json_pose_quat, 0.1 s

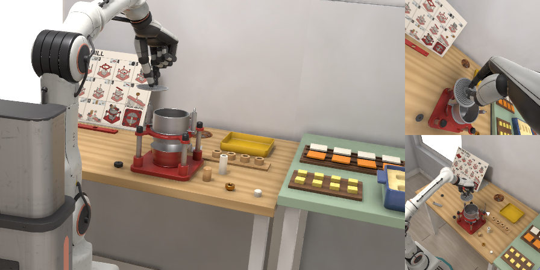R 598 -70 267, -1 -14 -99, 97 -26 2, 0, tips 21 52 176, 23 80 178, 9 64 90, -14 60 80, -31 59 73. Base. Camera -944 -441 596, 95 13 -30, 16 -98 8
{"arm": {"position": [0.598, -0.070, 0.267], "rotation": [0.051, 0.791, 0.608, -0.048], "gripper": 0.000, "thumb": [0.021, 0.052, 0.176], "index": [0.023, 0.080, 0.178], "middle": [0.009, 0.064, 0.090], "ring": [-0.014, 0.060, 0.080], "little": [-0.031, 0.059, 0.073]}, "base": [0.000, 0.000, 0.000]}

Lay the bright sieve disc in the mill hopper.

{"arm": {"position": [0.577, -0.114, 0.267], "rotation": [0.053, 0.792, 0.606, -0.053], "thumb": [0.023, 0.065, 0.173], "index": [0.025, 0.068, 0.175], "middle": [0.009, 0.064, 0.089], "ring": [-0.015, 0.060, 0.080], "little": [-0.030, 0.059, 0.073]}}
